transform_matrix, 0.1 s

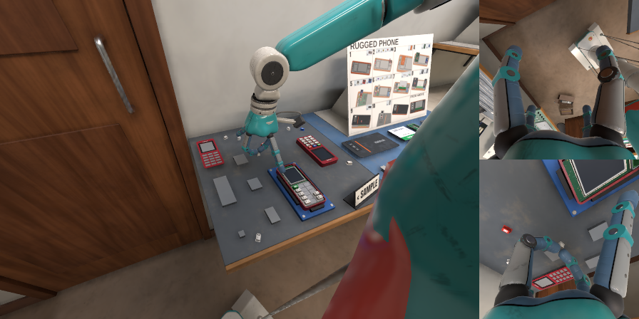R 359 -353 847, -1 5 -100, 18 98 5, 2, tips 0 -7 111, 93 0 111, 0 8 112, -94 0 111. L 452 199 1199, 0 0 -100, 0 -100 0, 126, tips 0 73 123, 73 0 123, 0 -73 123, -73 0 123. Base. Head -45 43. Camera 134 -59 1163, 52 -52 -68, -71 -71 0
right matrix: -0.984 0.180 -0.006 0.359 0.180 0.982 0.049 -0.353 0.014 0.047 -0.999 0.847; gripper: 0.002; thumb: 0.000 -0.007 0.111; index: 0.093 0.000 0.111; middle: 0.000 0.008 0.112; ring: -0.094 0.000 0.111
left matrix: 1.000 0.000 -0.003 0.452 0.000 -1.000 -0.001 0.199 -0.003 0.001 -1.000 1.199; gripper: 0.126; thumb: 0.000 0.073 0.123; index: 0.073 0.000 0.123; middle: 0.000 -0.073 0.123; ring: -0.073 0.000 0.123
base: 0.000 0.000 0.000
head: -0.784 0.751

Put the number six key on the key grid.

right matrix: -0.960 -0.275 -0.051 0.301 -0.278 0.958 0.071 -0.357 0.029 0.082 -0.996 0.847; gripper: 0.000; thumb: 0.000 -0.006 0.111; index: 0.094 0.000 0.110; middle: 0.000 0.007 0.111; ring: -0.095 0.000 0.110
